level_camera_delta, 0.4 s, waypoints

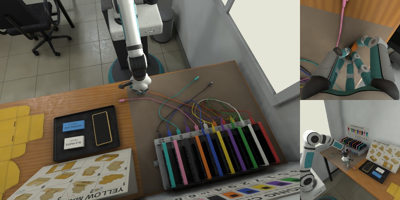R -60 760 378, 1 100 -1, 51 0 86, 1, tips 0 -10 148, 39 -12 146, 6 3 150, -5 8 151, -9 -3 151. Base. Camera 1599, -2 92 39, 100 2 0

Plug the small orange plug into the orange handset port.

R499508500500500500499t500511494i486504496m486486490r509486487l515505487 B500500500
